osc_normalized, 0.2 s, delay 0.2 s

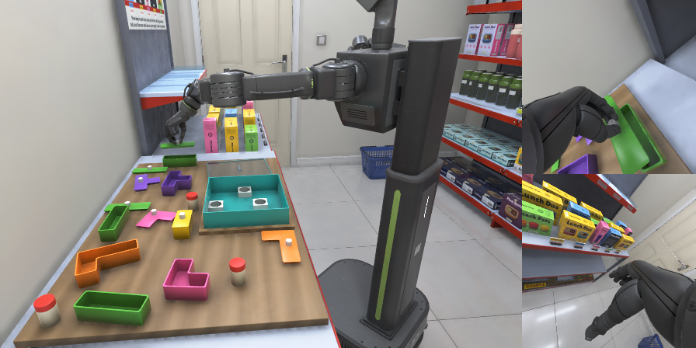R 418 -336 242, 0 0 -100, 100 0 0, 81, tips 13 -10 103, 18 89 104, 3 90 105, -11 90 102, -24 88 86. L 590 439 120, 0 1 -100, -61 -80 0, 7, tips 14 -28 105, 20 -46 105, 7 -48 105, -8 -36 47, -18 -35 42. Base. Camera -459 1045 490, 65 -64 -40, -71 -71 -2

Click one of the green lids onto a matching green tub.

[0.000, 0.000, 0.000, 0.000, 0.000, 0.000, -1.00, 0.000, 0.000, 0.000, 0.000, 0.000, 0.000, 0.000, 0.000, 0.000, 0.000, 0.000, 0.000, 0.000, 0.000, 0.000, 0.013, -0.010, -0.055, 0.012, 0.009, -0.042, 1.00, 0.000, 0.000, 0.000, 0.000, 0.000, 0.000, 0.000, 0.000, 0.000, 0.000, 0.000, 0.000, 0.000, 0.000, 0.000, 0.000, 0.000, 0.000]
